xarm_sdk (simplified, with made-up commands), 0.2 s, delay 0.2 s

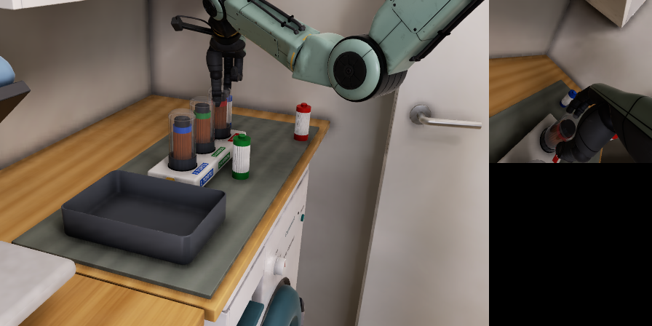R 741 -129 150, 1 0 -100, 58 -81 0, 63, tips 19 15 149, 31 97 150, 8 97 150, -13 48 80. Camera -35 692 474, 59 -70 -41, -75 -66 4
arm.set_servo_cartesian([741.5, -128.5, 150.3, 179.8, -0.7, 35.7])
arm.set_gripper_position(463)
arm.move_thumb(19.4, 15.3, 148.6)
arm.move_index(30.6, 97.0, 149.7)
arm.move_middle(7.8, 97.2, 150.0)
arm.move_ring(-13.5, 48.1, 79.7)

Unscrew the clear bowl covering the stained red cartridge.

arm.set_servo_cartesian([741.5, -128.2, 149.7, 179.8, -0.1, 4.4])
arm.set_gripper_position(464)
arm.move_thumb(19.3, 15.4, 148.6)
arm.move_index(30.8, 97.3, 149.7)
arm.move_middle(8.3, 97.4, 149.3)
arm.move_ring(-13.5, 48.1, 79.8)
